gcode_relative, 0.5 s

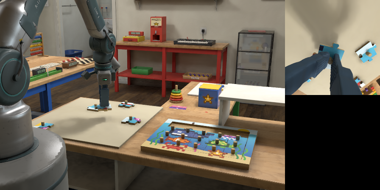R 591 114 68, 11 10 -99, 74 66 15, 9. Base. Camera -434 -660 461, 83 49 -27, 50 -86 0

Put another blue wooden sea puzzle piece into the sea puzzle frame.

G91 G1 X18.4 Y-130.9 Z-0.1 A0.3 B0.1 C25.2 S0.0
